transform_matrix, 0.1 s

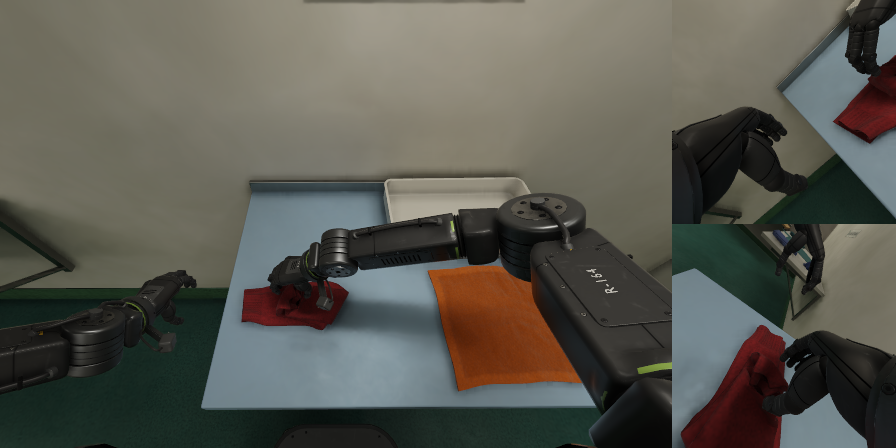R 418 100 65, 1 3 -100, 20 98 3, 52, tips 12 7 104, 18 71 106, 3 71 106, -11 72 102, -23 73 92. L 378 310 102, 17 -2 -98, -98 7 -17, 60, tips 13 -3 104, 18 -76 105, 3 -76 105, -11 -75 103, -22 -75 92. Base. Head 0 52. Camera 129 3 674, 62 0 -78, 0 -100 0
right matrix: -0.979 0.203 0.010 0.418 0.203 0.979 0.030 0.100 -0.004 0.031 -1.000 0.065; gripper: 0.052; thumb: 0.012 0.007 0.104; index: 0.018 0.071 0.106; middle: 0.003 0.071 0.106; ring: -0.011 0.072 0.102; little: -0.023 0.073 0.092
left matrix: -0.068 -0.983 0.172 0.378 -0.998 0.066 -0.018 0.310 0.006 -0.173 -0.985 0.102; gripper: 0.060; thumb: 0.013 -0.003 0.104; index: 0.018 -0.076 0.105; middle: 0.003 -0.076 0.105; ring: -0.011 -0.075 0.103; little: -0.022 -0.075 0.092
base: 0.000 0.000 0.000
head: 0.000 0.899

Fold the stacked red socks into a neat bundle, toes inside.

right matrix: -0.971 0.236 0.020 0.421 0.237 0.967 0.098 0.039 0.004 0.100 -0.995 0.068; middle: 0.003 0.072 0.106; ring: -0.011 0.071 0.102
left matrix: -0.068 -0.983 0.172 0.378 -0.998 0.066 -0.016 0.310 0.004 -0.173 -0.985 0.102; middle: 0.003 -0.075 0.105; ring: -0.011 -0.076 0.103; little: -0.023 -0.078 0.090
head: -0.002 0.899
